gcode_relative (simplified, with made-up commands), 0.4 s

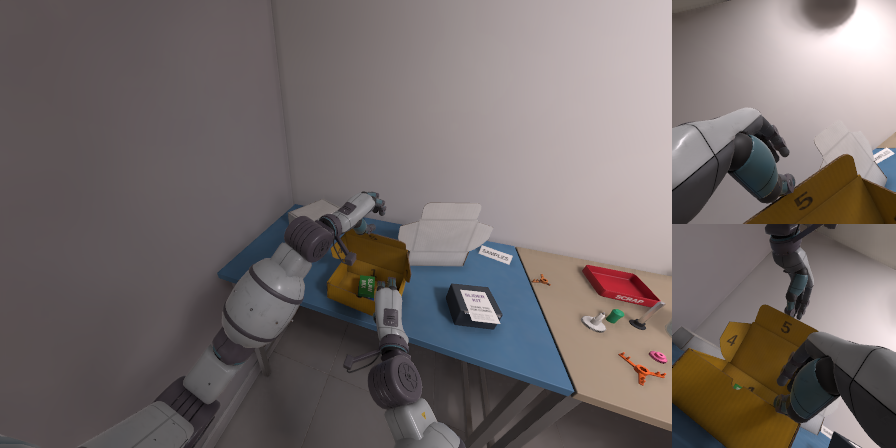R 634 6 986, 82 6 -57, 57 5 82, 16, tips 21 40 153, 30 76 155, 6 76 154. L 741 65 1181, 68 -34 -64, -58 28 -77, 31, tips 21 -35 152, 30 -87 155, 6 -87 155. Base. Head 15 33. Camera 138 23 1547, 81 22 -54, 26 -97 0

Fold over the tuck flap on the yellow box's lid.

T1 G91 G1 X0.0 Y0.0 Z0.0 A0.0 B0.0 C0.0 S22.2
T2 G91 G1 X0.0 Y0.0 Z0.0 A0.0 B0.0 C0.0 S44.8
T2 M100 (thumb) -0.7 3.9 -0.5
